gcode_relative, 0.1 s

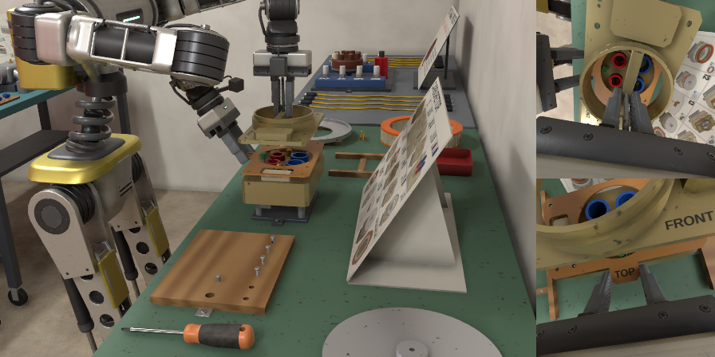R 339 12 118, 56 0 -83, 1 -100 0, 39. L 424 14 216, -1 -4 -100, 100 -1 -1, 14. Base. Camera 693 -1163 529, -24 90 -36, 97 24 -4

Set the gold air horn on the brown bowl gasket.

T1 G91 G1 X0.0 Y0.0 Z-2.5 A0.0 B0.0 C0.0 S31.6
T2 G91 G1 X0.0 Y0.0 Z0.0 A0.0 B0.0 C0.0 S0.0
